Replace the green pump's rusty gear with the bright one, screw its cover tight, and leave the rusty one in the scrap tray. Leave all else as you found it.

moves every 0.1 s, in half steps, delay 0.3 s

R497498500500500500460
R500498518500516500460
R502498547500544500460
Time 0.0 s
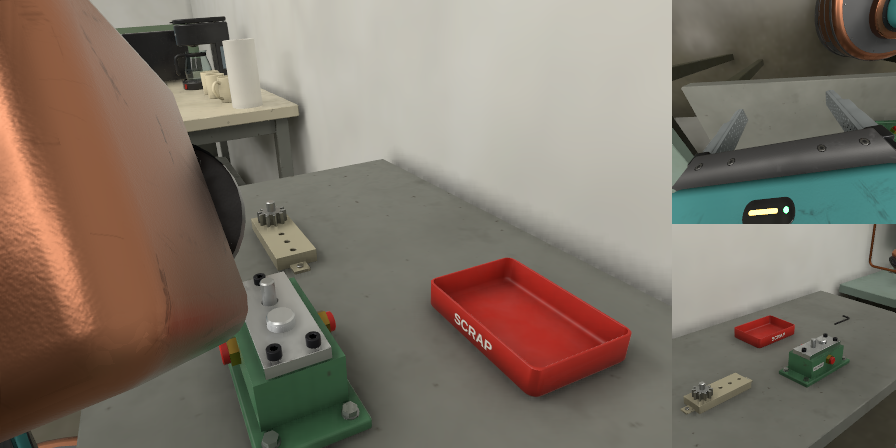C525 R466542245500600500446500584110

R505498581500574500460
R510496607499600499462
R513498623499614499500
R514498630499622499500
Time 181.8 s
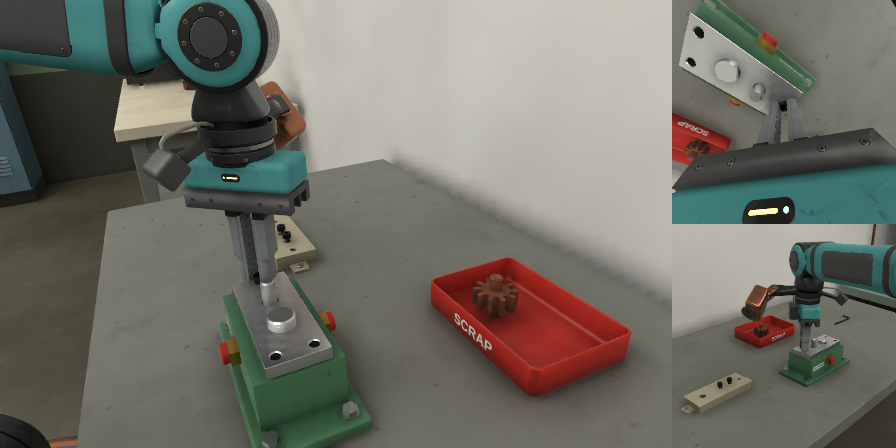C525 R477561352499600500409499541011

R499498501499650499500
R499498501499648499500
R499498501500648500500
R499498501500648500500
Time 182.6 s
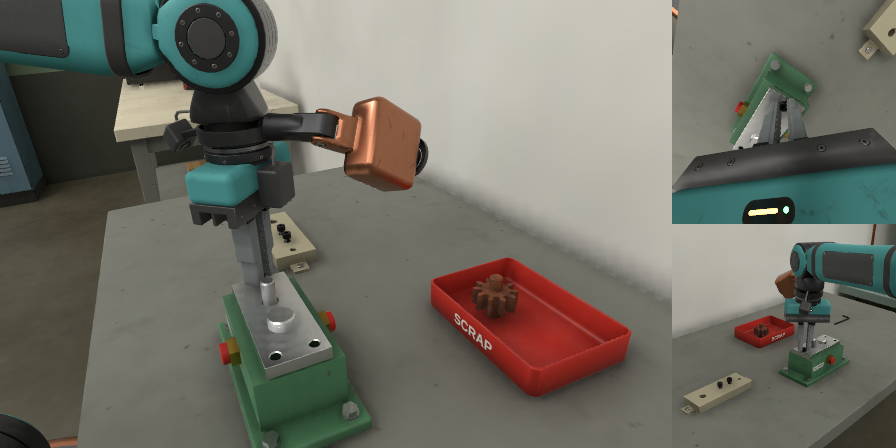C525 R477561352500600501544500590011

R499498501500650500500
R499498501500650500500
R499498501500650500500
R499498501500648500500
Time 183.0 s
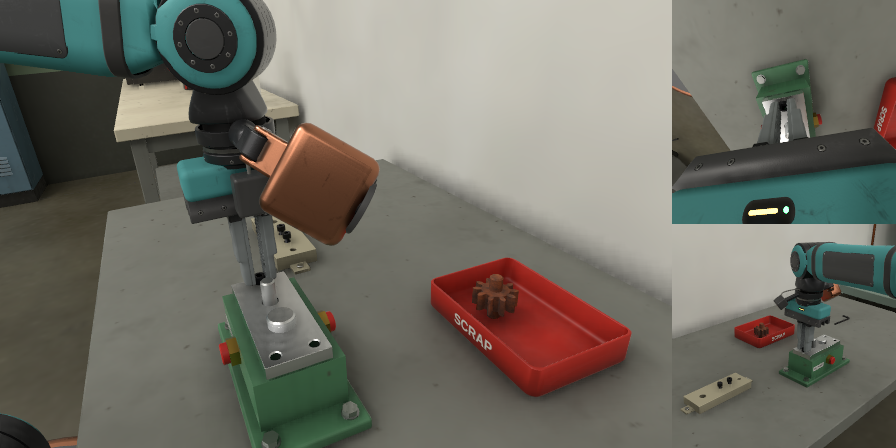C525 R477561352500600500595500530011

R499498501500648500500
R499498501500648500500
R499498501501642501500
R499498501501606501500
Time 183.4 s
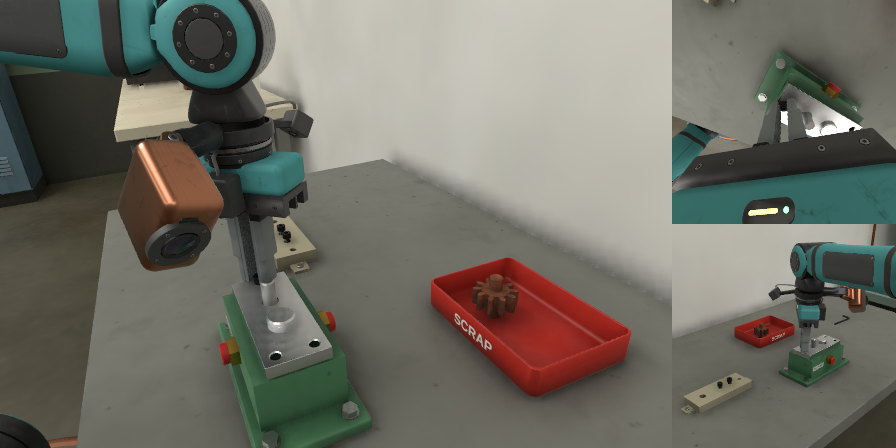C525 R477561352501600500588499452011

hold
hold
hold
hold
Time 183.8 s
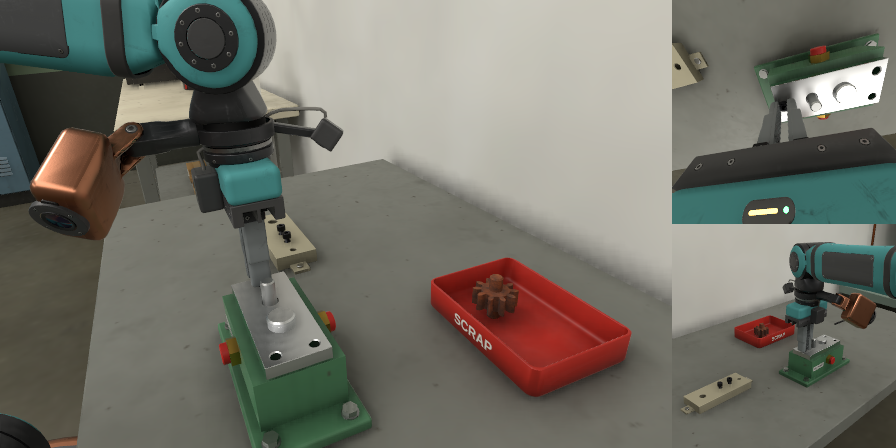C525 R477561352500600499531499405011

hold
R500498500501500499510
R500498500501500499508
hold
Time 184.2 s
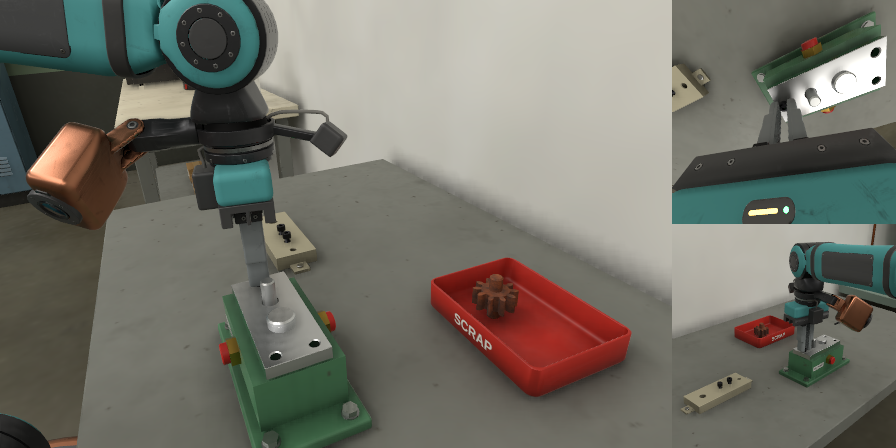C525 R477561352500600500520500402011

R497498500
R497498500500492500500
R497498500500454500500
R497498500500408500500
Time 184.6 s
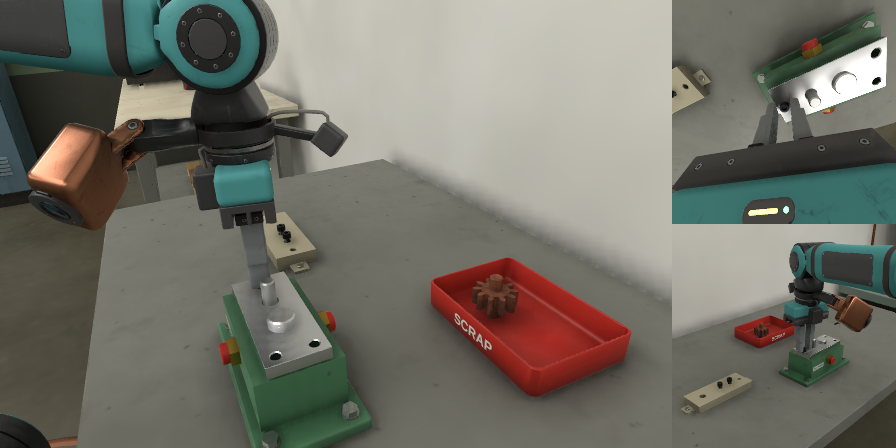C525 R477561352500600500520500402019

R497498500500372500500
R497498500499354499500
R499498499499348499500
R499498499499346499500
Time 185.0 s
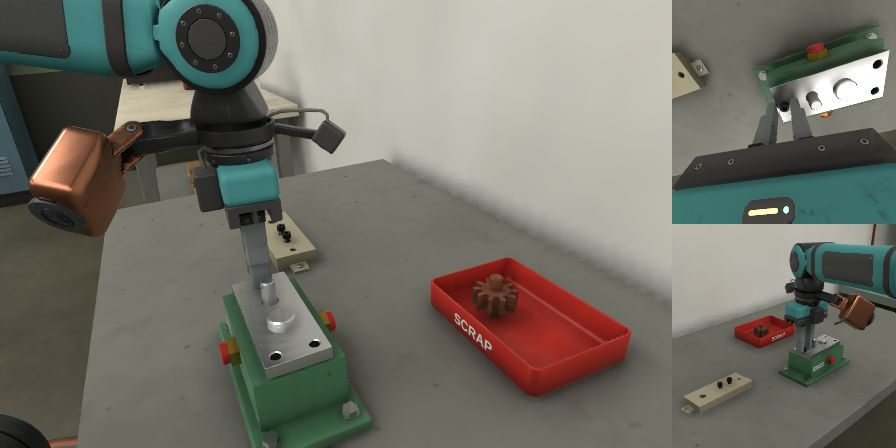C525 R477562352500600500538500407019

R499498499500346500500
R497498500500346500500
R497498500501346499500
R497498500501346499500
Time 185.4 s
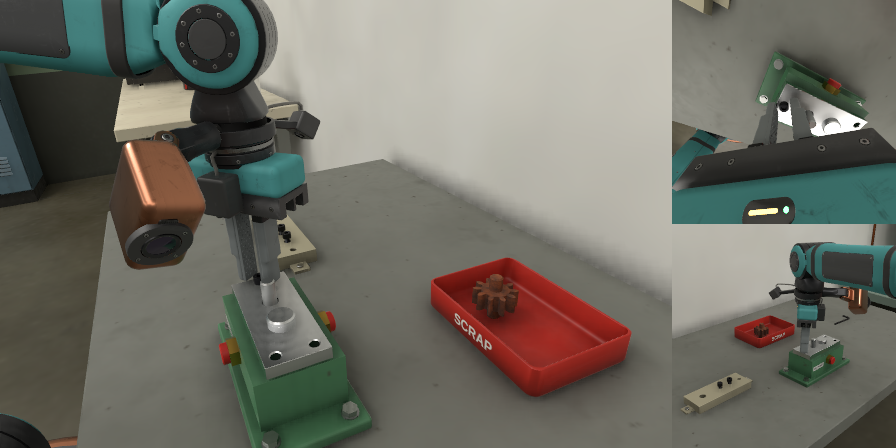C525 R477562352500600500592500462019

R497498500501346499500
R497498500501346499500
R499498501501346499500
R497498500501346499500
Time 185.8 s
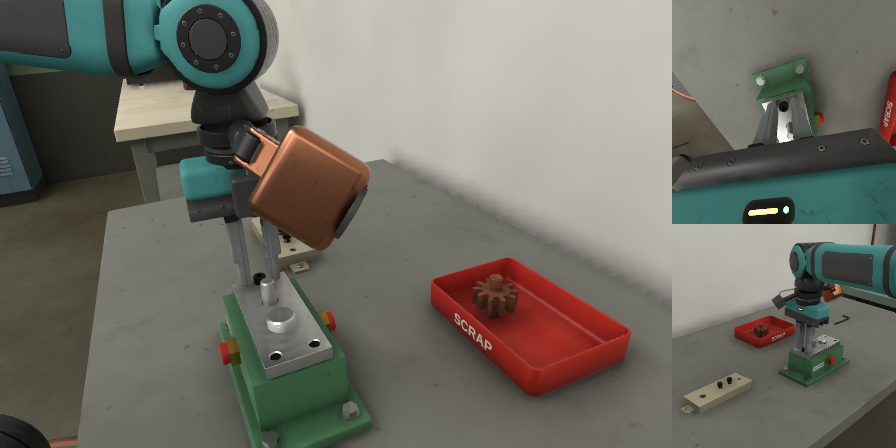C525 R477562352500600500591500542019

R499498499501344499500
R499498499501344499500
R499498499500346500500
R497498500500346500500
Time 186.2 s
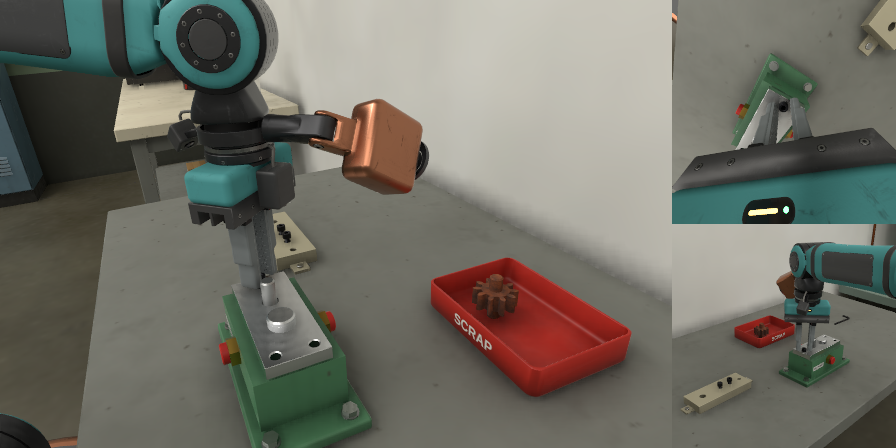C525 R477562352500600500530500595019

R497498500500346500500
R497498500501346501500
R499498499501346501500
R500498500501346501500
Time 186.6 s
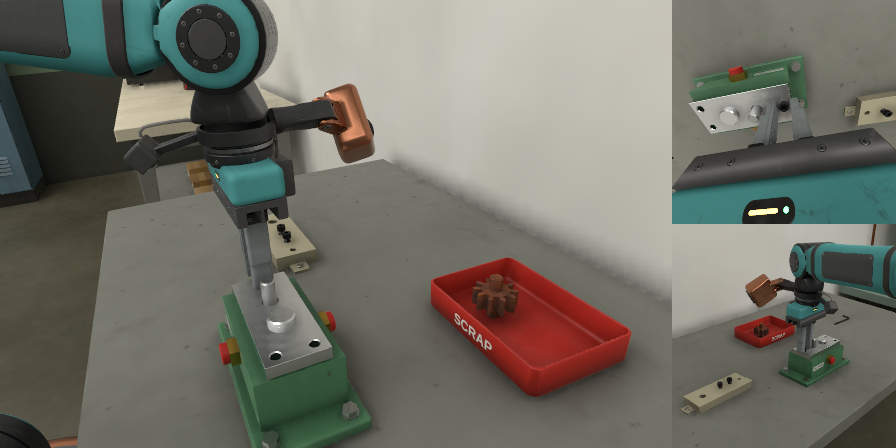C525 R477562352500600500449500586019

R500498500500344500500
R497498500500344500500
R497498500500344500500
R497496500501346501500
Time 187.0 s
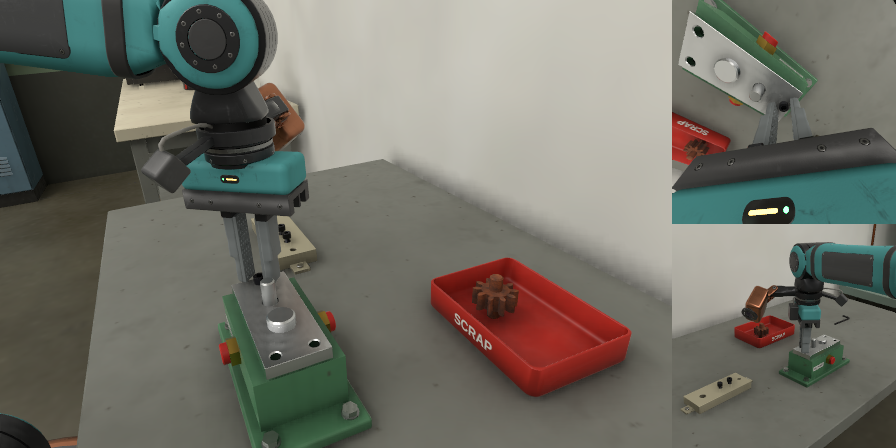C525 R477562352500600500402500521019

R499498499500346500500
R499498499500354500500
R499498499499392501500
R497498500499436501500
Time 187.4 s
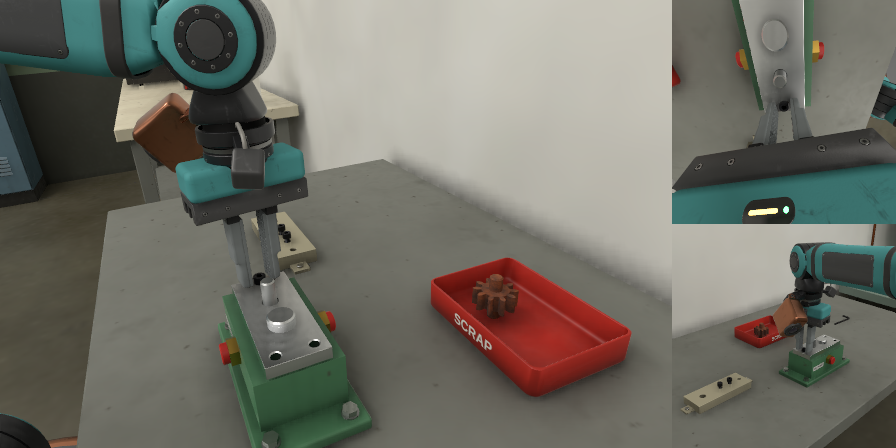C525 R477562352500600500419500441019

hold
R499498501500490500481
R497498500500498500500
hold
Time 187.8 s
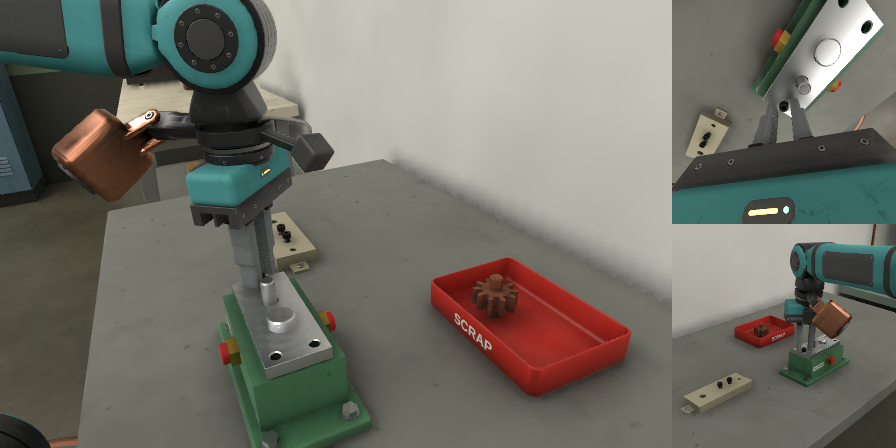C525 R477561352500600500471500404019

hold
R500498500500508500500
R500498500500546500500
R500498500500592500500
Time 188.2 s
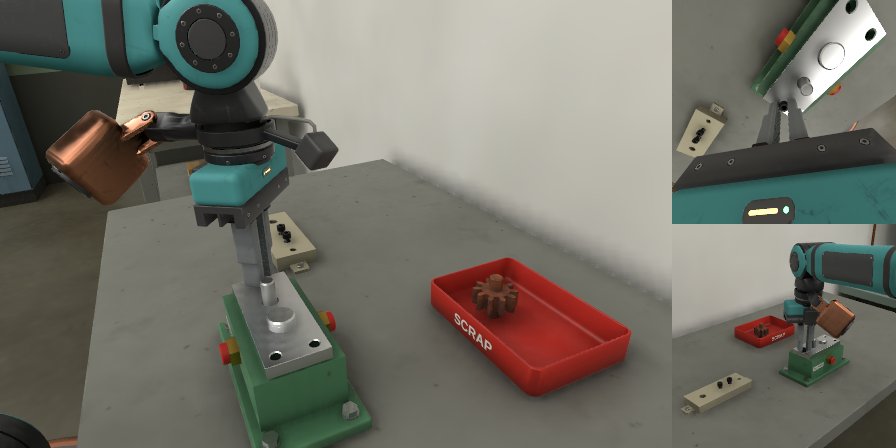C525 R477562352500600500475500403012

R500498500500628500500
R499498501499646499500
R499498501499652499500
R499498501500654497500
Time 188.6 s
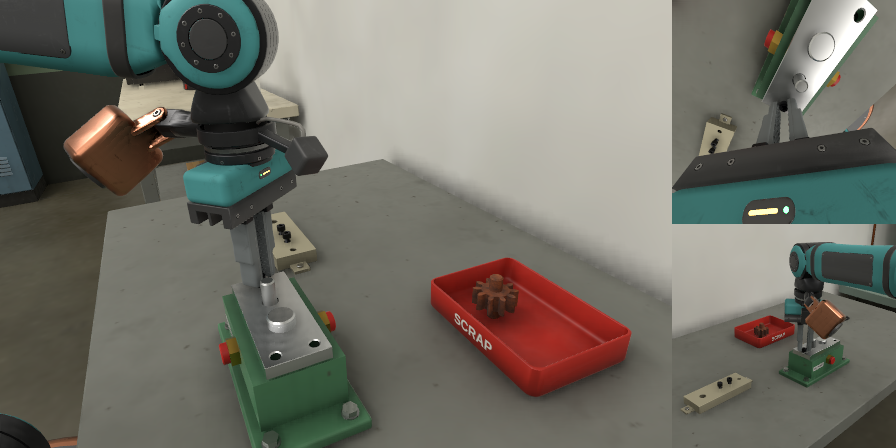C525 R477562352499600500450499414012

R499498501501656499500
R497498500501656499500
R497498500501656499500
R497498500500654497500
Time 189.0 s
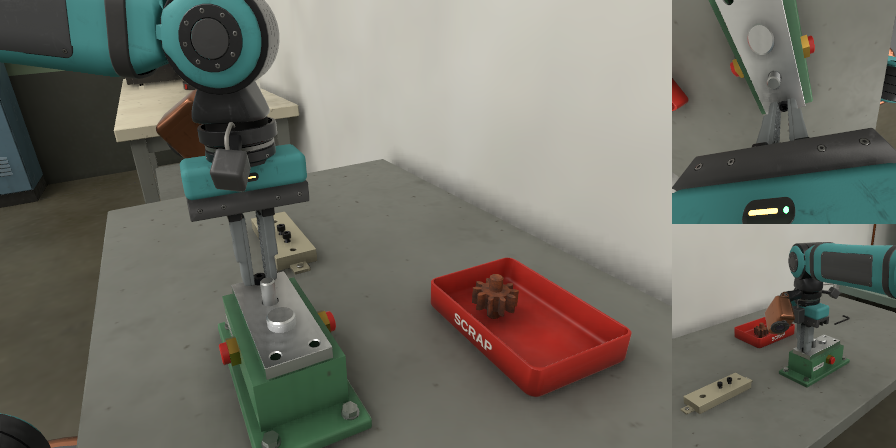C525 R477562352499600499403499476012

R497498500500654497500
R499498501499654499500
R499498501499654499500
R499498501499654499500
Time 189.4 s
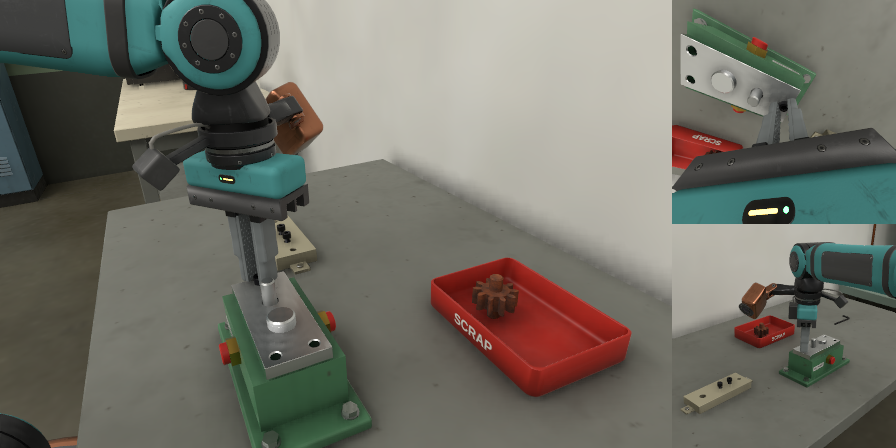C525 R477562352499600500417499556012

R499498501499654499500
R499498501499656499500
R499498501499656499500
R499498501499654499500
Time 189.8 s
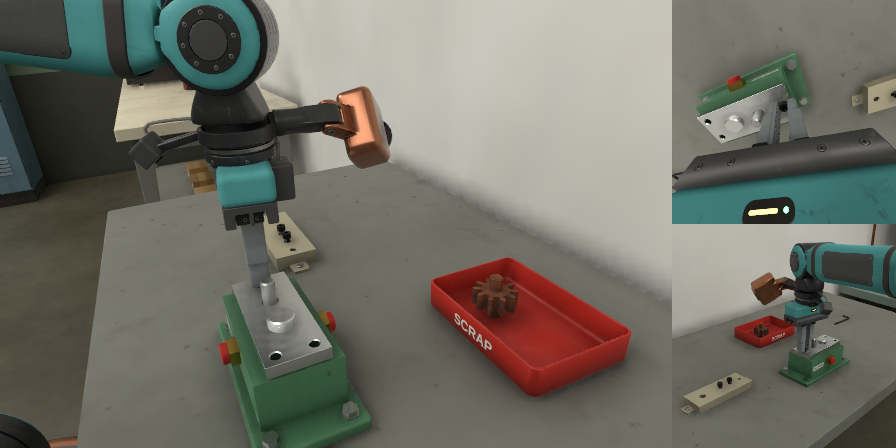C525 R477562352499600500486500599012

R499498501500654500500
R499498501500654500500
R499498501500654500500
R499498501500654500500
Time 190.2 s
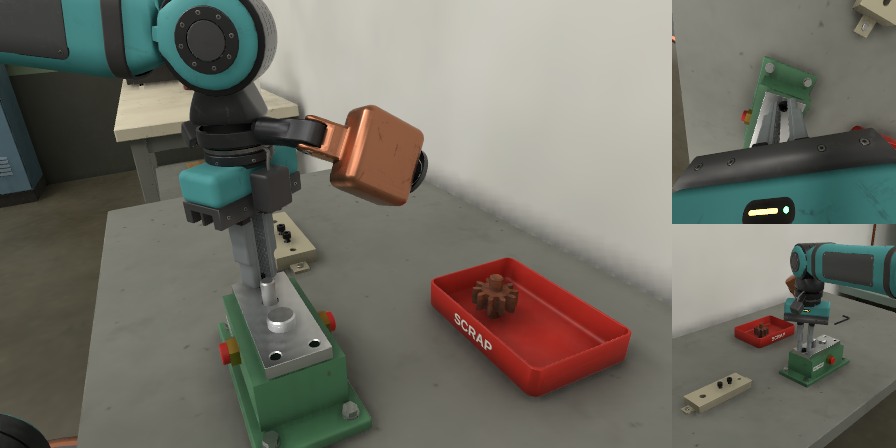C525 R477562352500600500564500577012

R500498500499654501500
R499498499499656501500
R499498499499656501500
R499498499500656500500
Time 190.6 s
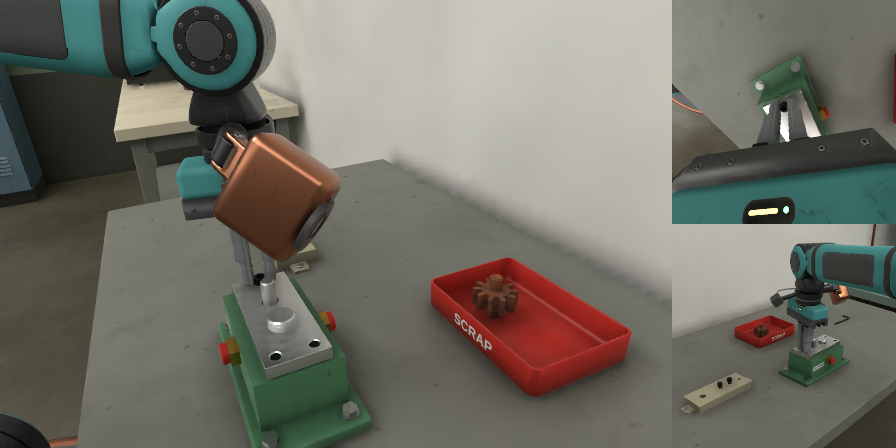C525 R477562352500600500600500505012

R497498500500656500500
R497498500500648500500
R497498500500608500500
R497498500501564501500
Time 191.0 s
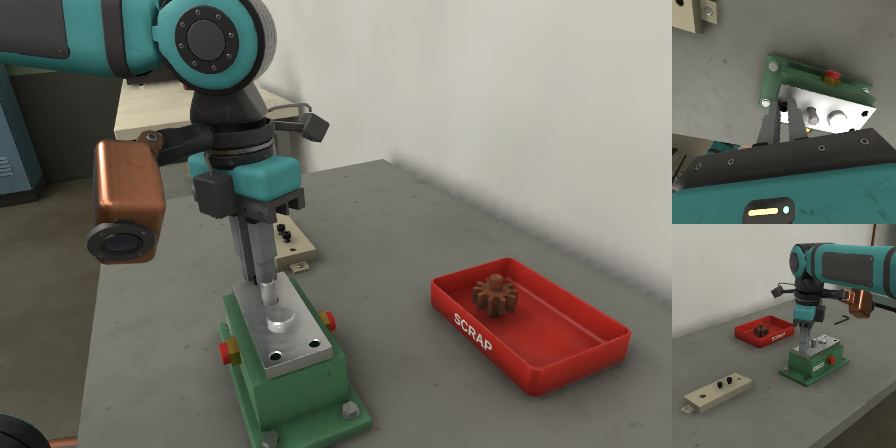C525 R477562352500600500571499429011

hold
hold
hold
hold
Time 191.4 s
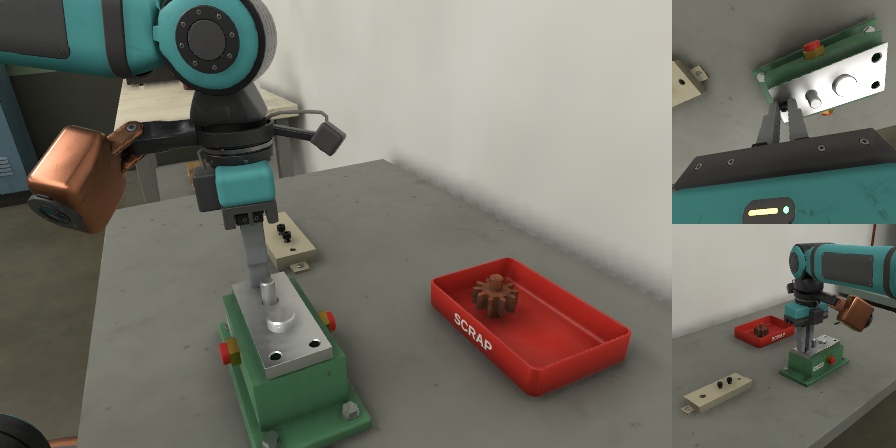C525 R477562352500600499523499403012

R499498501500500500510
R499498501500500500508
hold
R499498499
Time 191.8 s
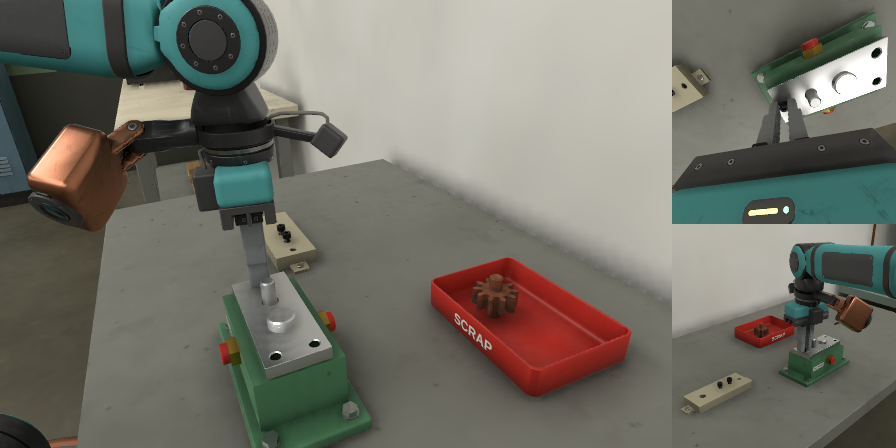C525 R477562352500600500520500402012

R499494499
R499480499500488500500
R499464501500470500500
R498452510500434500500
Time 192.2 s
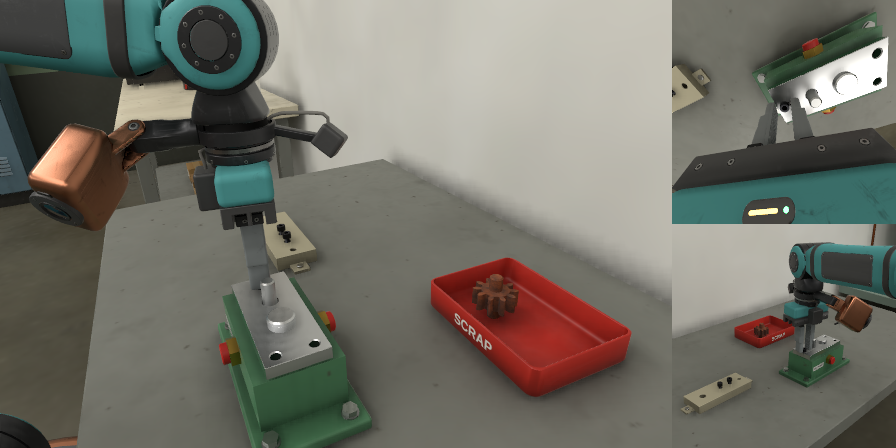C525 R477562352500600500520500402020

R496450520501400499500
R498460534501376499500
R497474545500364500503
R498488555499358499500
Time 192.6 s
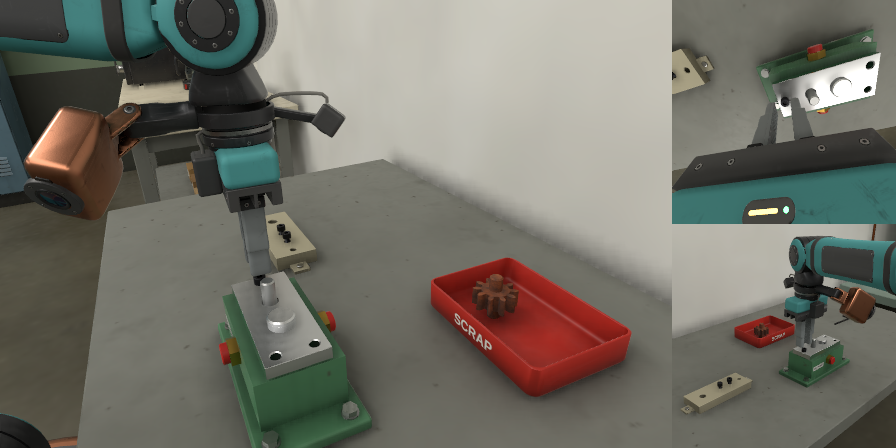C525 R477557353500600500539500408020

R498498558499356499500
R498502561501356499500
R498504561501356499500
R498504561501356499500
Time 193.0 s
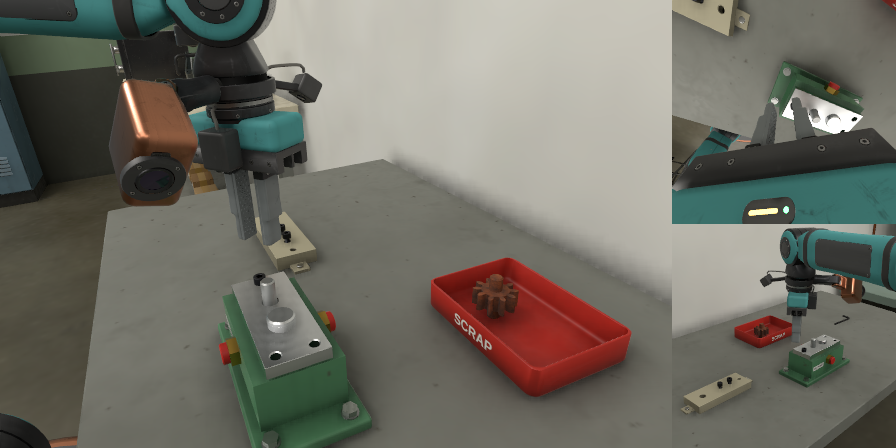C525 R477553360500600500590500457023

R498504561501356499500
R498504561501358499500
R498504561500358500500
R498506561500358500500
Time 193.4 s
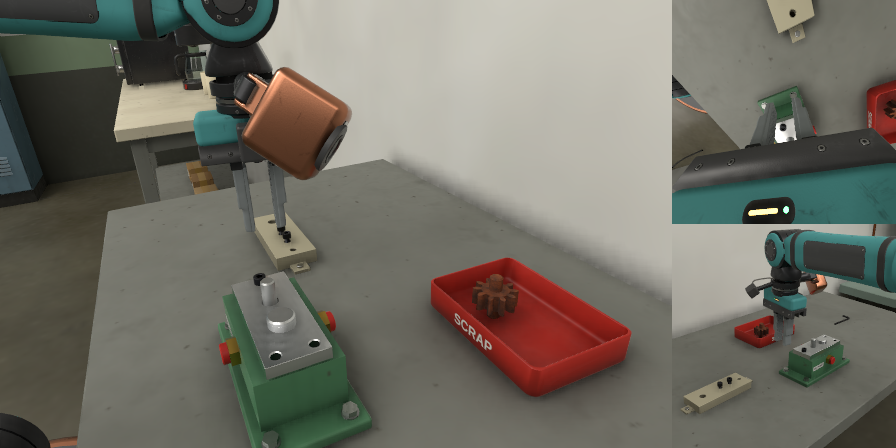C525 R477554369500600500594500533023

R498506561501356501500
R498506558503356500500
R498504558503356500500
R497504559503358500500
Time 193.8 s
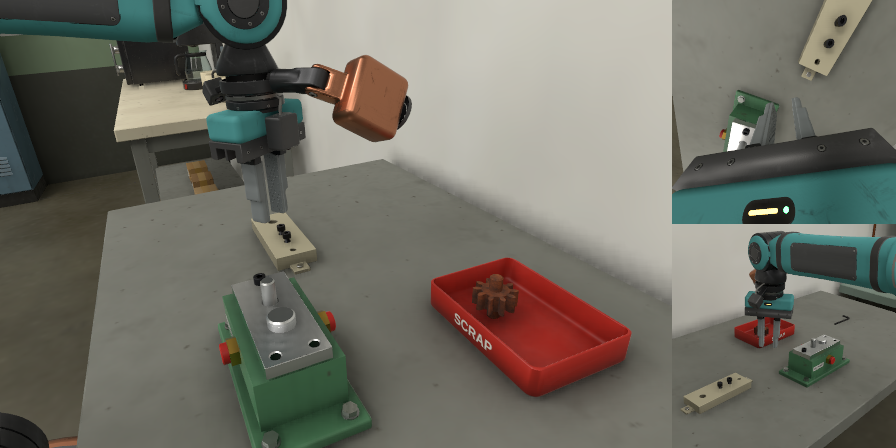C525 R477555379500600499545501589023

R498504561503358500500
R498504561501358501500
R500506559501356501500
R498510558501356501500
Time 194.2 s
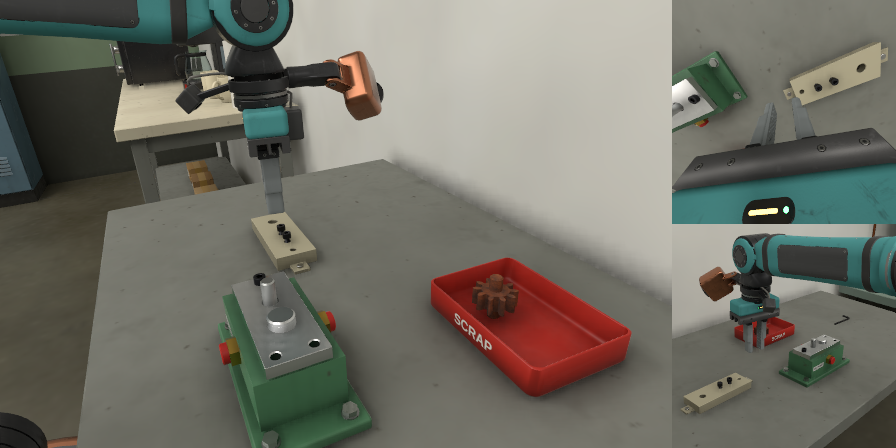C525 R477556388500600500470500595023

R498518555503356500500
R499528544503358500500
R498540534503362500500
R499548520500384500500
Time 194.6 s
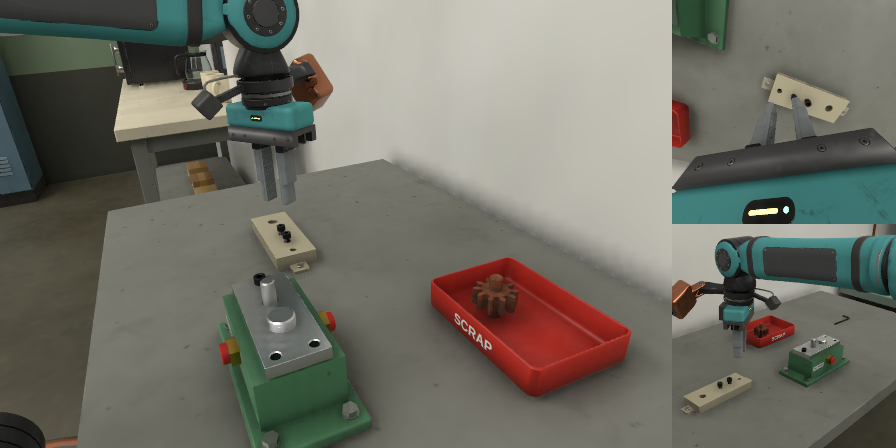C525 R478557397500600499412500547023

R498550510500410500500
R498538504500444500500
hold
hold
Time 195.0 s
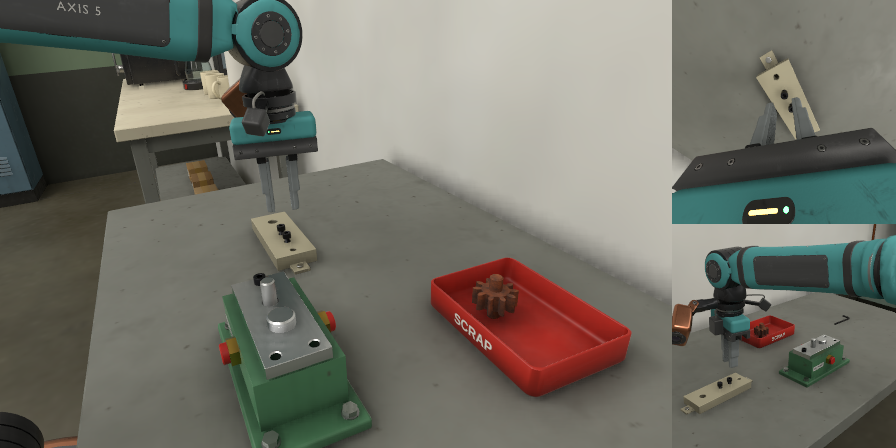C525 R478564403500600500402500479023

R499500499
hold
hold
R497514500
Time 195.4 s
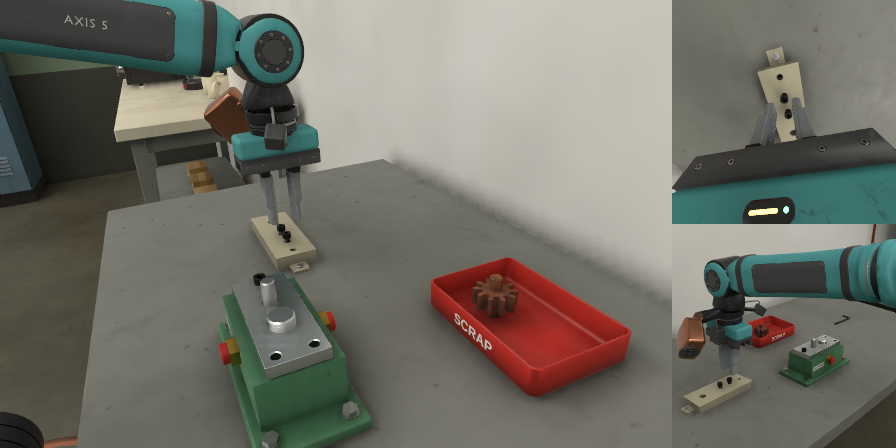C525 R478568403500600500408500461023

R497528500
R497538500
R497534500
R497522500
hold
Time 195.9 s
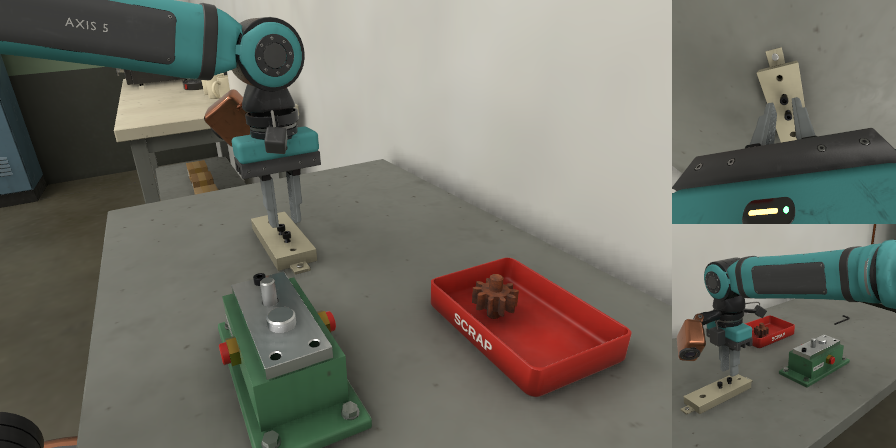C525 R478569403500600500408500461023

hold
R499500499
hold
hold
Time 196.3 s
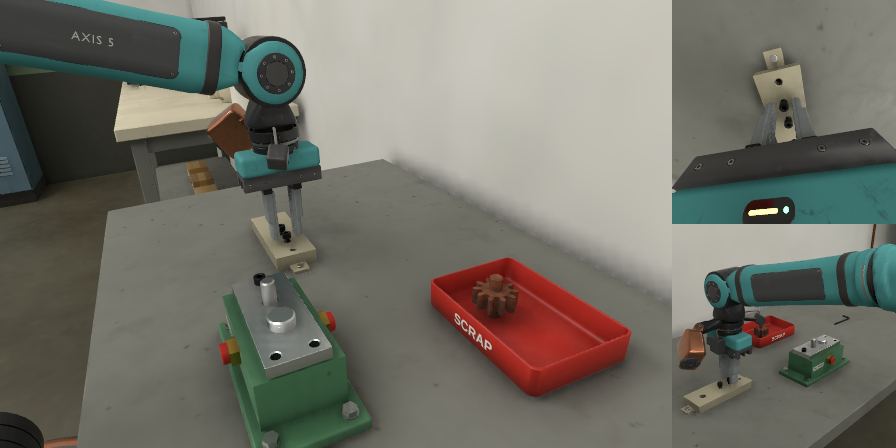C525 R477574403500600500408500461023

R499498499500500500477
hold
hold
hold
R497492500
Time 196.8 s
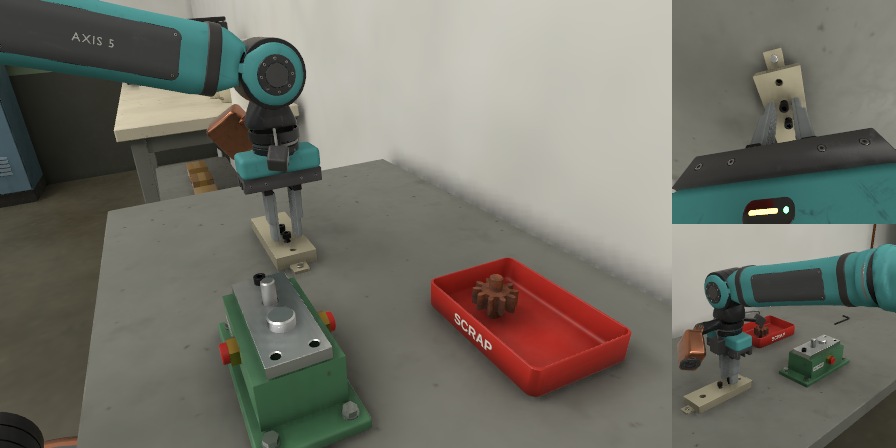C525 R478574403500600500408500461013

R497480500
R497460500500498500500
R500440500500496500500
R500416497500490500500
R499392493500482500500
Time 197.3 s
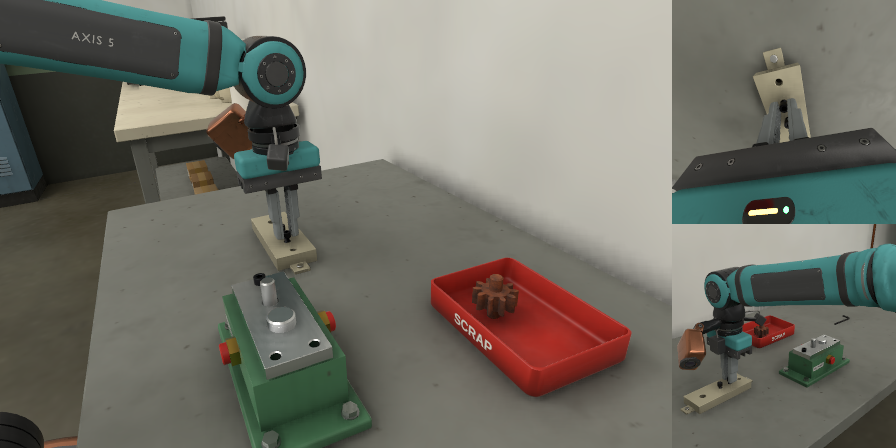C525 R477573403500600500408500461012

R502388469500476500500
R504406435500472500500
R507436400500472500500
R508462374499470501500
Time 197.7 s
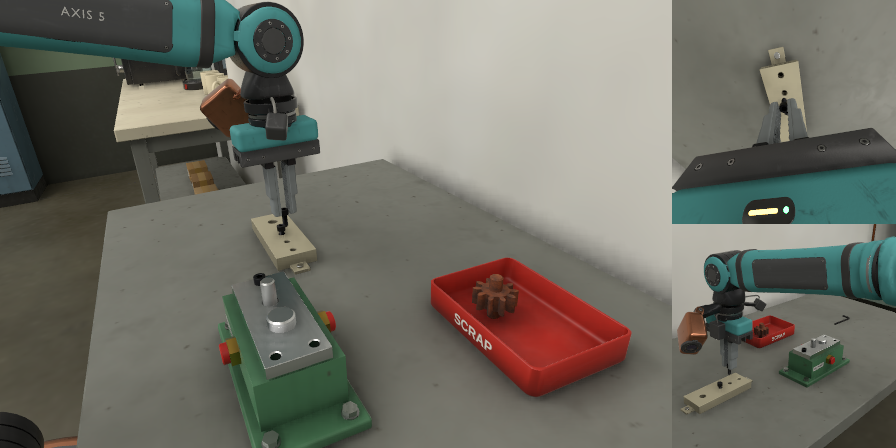C525 R478562403500600500410500457012

R511476362497470500500
R512486358497470500500
R511490356497472500500
R511492356499472499500
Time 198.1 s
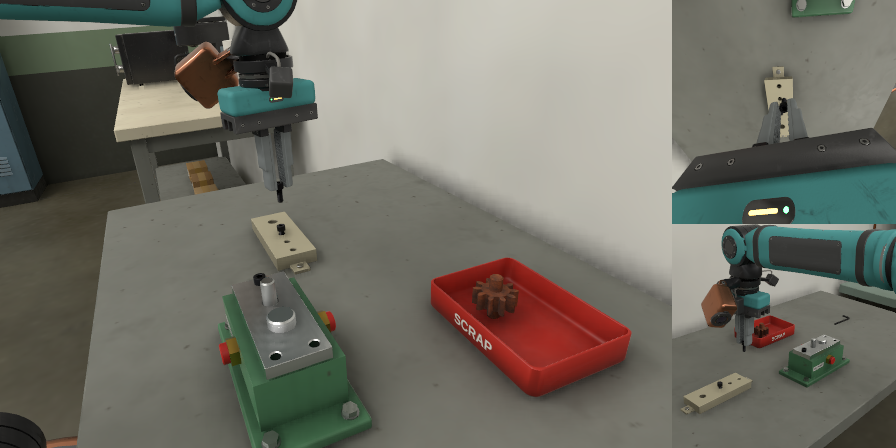C525 R479550391500600501417500444012

R511492356499472499500
R512492355497470500500
R512490355497470500500
R511492353497470500500
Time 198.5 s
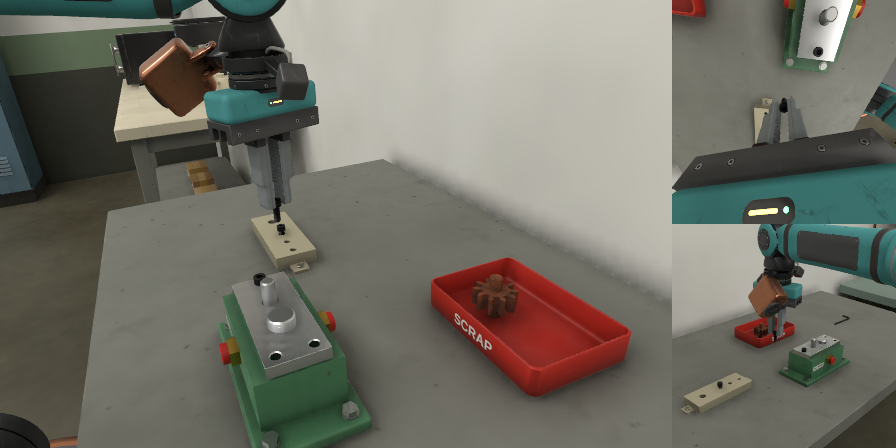C525 R481548369500600501427500431012

R509494355497470500500
R511498356497472500500
R508510374497474500500
R507528405497480500500
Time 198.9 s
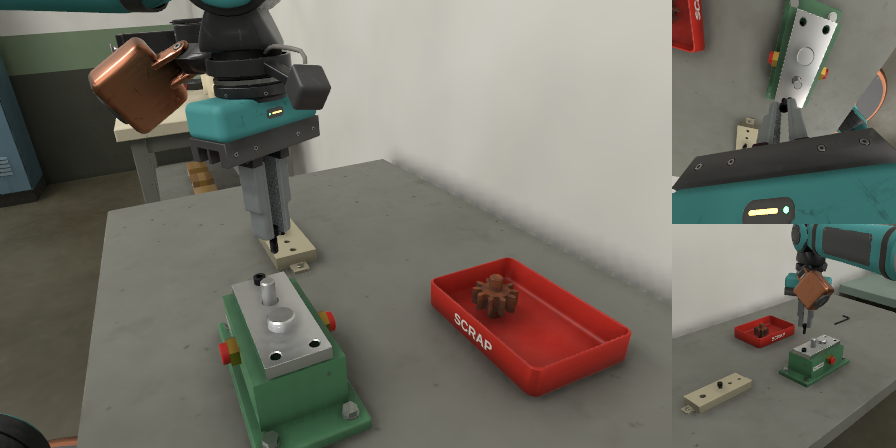C525 R483547347500600501439501421012

R502534439497486500500
R499528469
R499514487
hold
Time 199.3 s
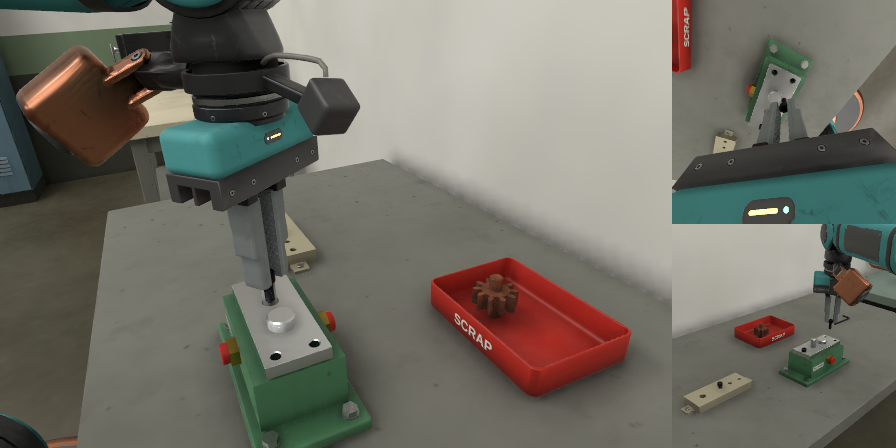C525 R484548327500600501451501413012

hold
hold
hold
R497512500
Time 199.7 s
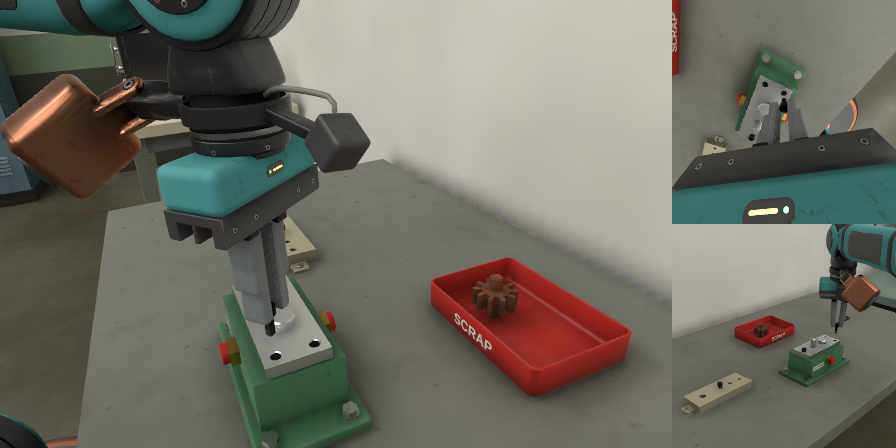C525 R484552323500600500454500411012

R497524500
R497530500
R497528500
R497526500
R497524500
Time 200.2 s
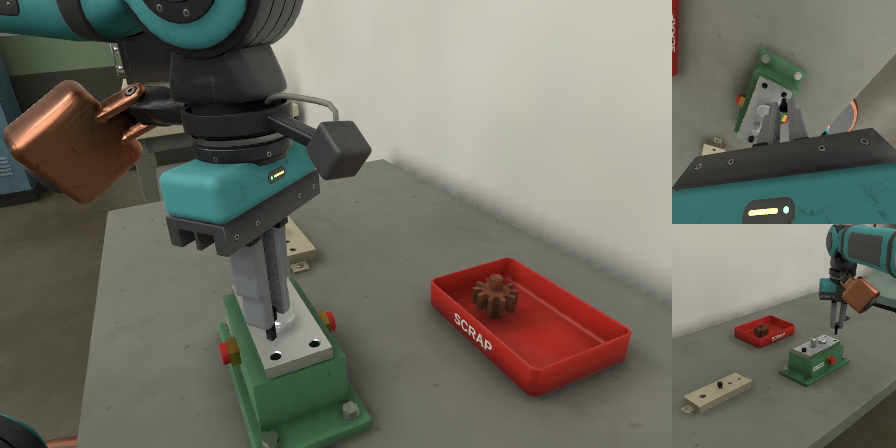C525 R485553323500600500454500411012

R499524501
R499520501
R499514501
hold
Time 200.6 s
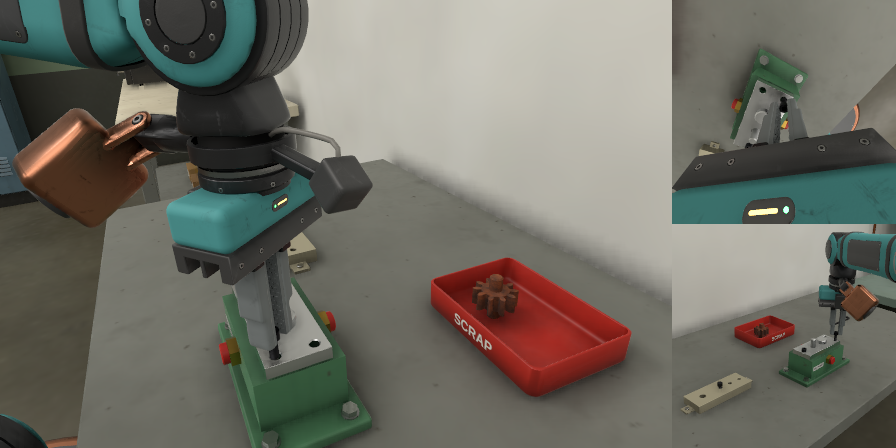C525 R485558323500600500454500411012

hold
hold
R497500500500546500500
R497500500500594500500
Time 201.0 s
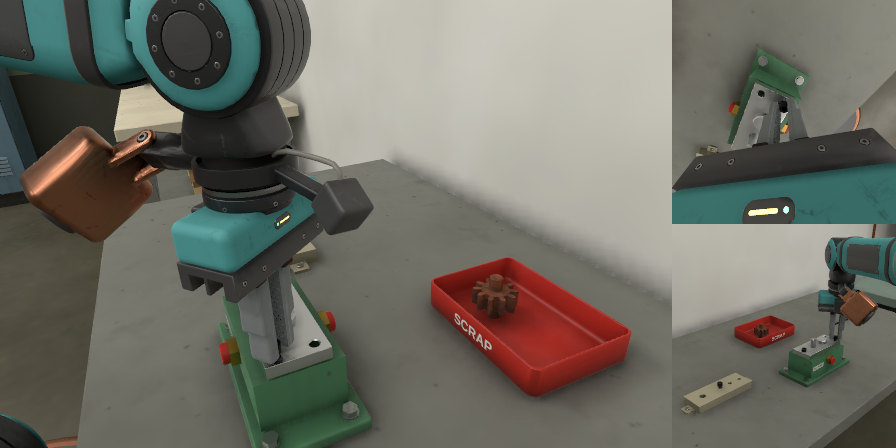C525 R484561323500600500454499411012

R497500500500632500500
R497500500501648499500
R497500500501654499500
R497500500500656497500
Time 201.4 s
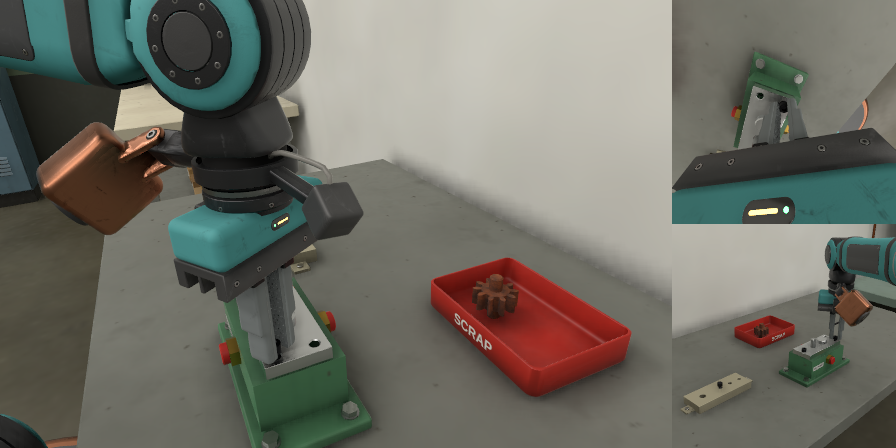C525 R484561323499600499439499421012

R499500501499656499500
R499500501499656499500
R499500501501656499500
R499500501500656497500
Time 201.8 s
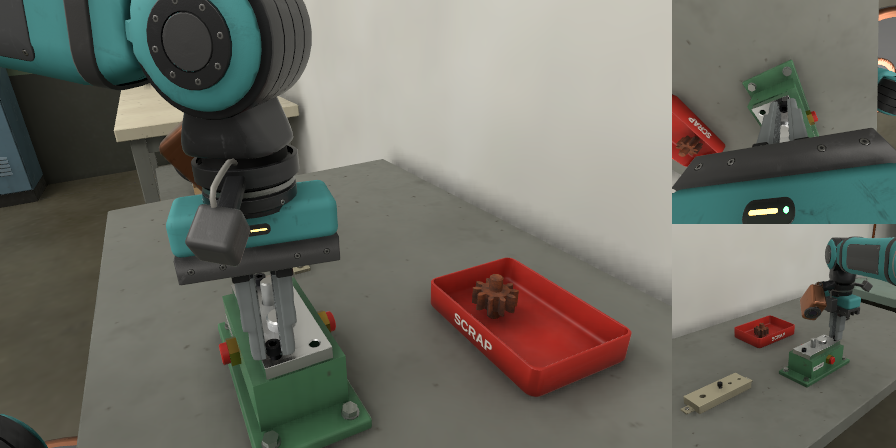C525 R484561323499600500401499488012

R499500501500656497500
R499500501499656499500
R499500501499656499500
R500500500499656499500
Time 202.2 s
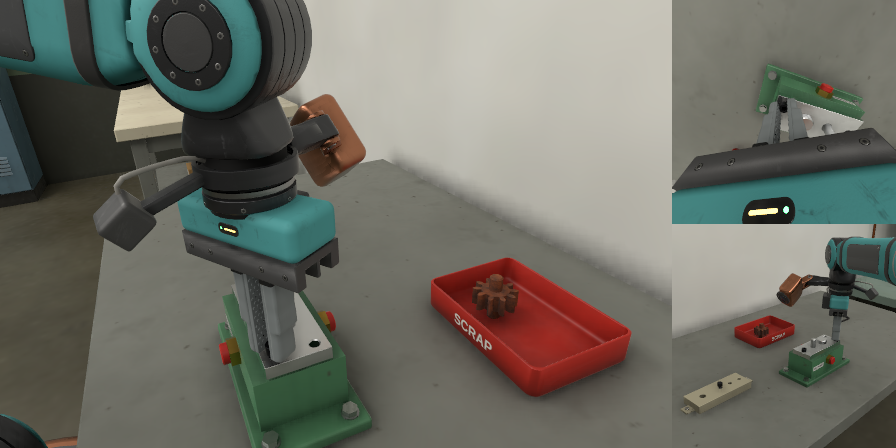C525 R484561323499600500425499566012

R500500500499656499500
R499500499499658499500
R499500499499658499500
R499500499499658499500
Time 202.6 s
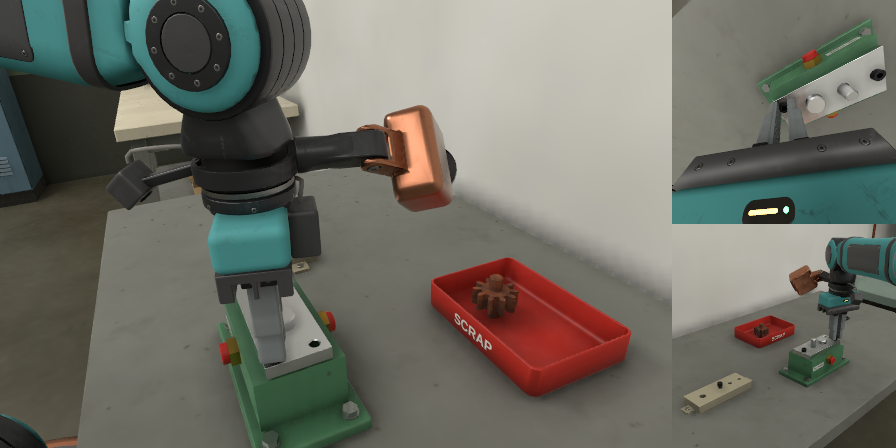C525 R484561323499600500498500600012

R499500499497656500500
R499500499499656501500
R499500499499656501500
R499500499499656501500
